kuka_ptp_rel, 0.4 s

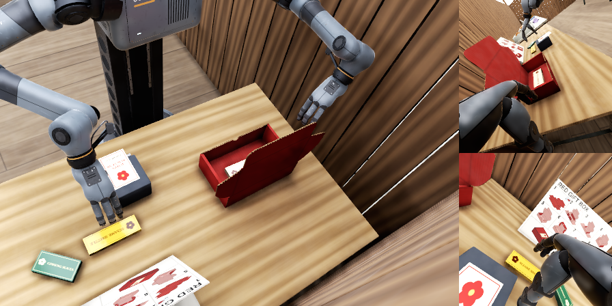R joints -24 70 -1 135 34 -58 46, 448 -349 121, 0 0 -100, 100 -4 0, 90, tips 17 -6 124, 28 100 125, 6 100 125, -17 100 121. L joints 13 62 -5 104 96 -84 -57, 501 337 137, -1 1 -100, -21 98 1, 87, tips 17 5 124, 28 -98 125, 6 -99 124, -17 -99 121. Torso joints 658. Base. Camera 891 -428 1055, -36 40 -84, 56 81 14

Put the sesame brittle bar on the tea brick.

R: PTP_REL {A1 11.65, A2 -1.73, A3 -9.56, A4 -9.97, A5 0.05, A6 2.20, A7 -1.91}
L: PTP_REL {A1 -0.83, A2 0.33, A3 0.68, A4 0.83, A5 0.22, A6 0.17, A7 0.11}
L: GRIP(87.6)
